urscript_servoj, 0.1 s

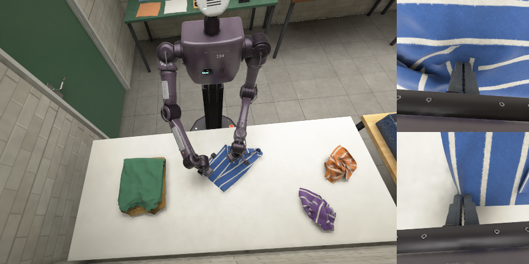R joints 46 6 -49 40 -65 -50 -44, 541 -80 814, 0 0 -100, 65 76 0, 4. L joints 5 -1 -15 82 1 -86 43, 462 118 814, 0 0 -100, 48 -88 0, 1. Torso joints 864. Base. Camera 855 -23 2014, -45 -7 -89, 1 100 -9
servoj([0.7955, 0.1041, -0.8636, 0.7034, -1.1393, -0.8668, -0.7657]) # right
rq_move(246) # right
servoj([0.0792, -0.0243, -0.2671, 1.4255, 0.0200, -1.5013, 0.7455]) # left
rq_move(252) # left
set_torso([0.864])
set_base([0.000, 0.000, 0.0000])

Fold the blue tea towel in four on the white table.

servoj([0.7900, 0.1057, -0.8654, 0.7010, -1.1266, -0.8622, -0.7673]) # right
rq_move(255) # right
servoj([0.0803, -0.0245, -0.2668, 1.4211, 0.0199, -1.5003, 0.7454]) # left
rq_move(255) # left
set_base([0.000, 0.000, -0.0003])
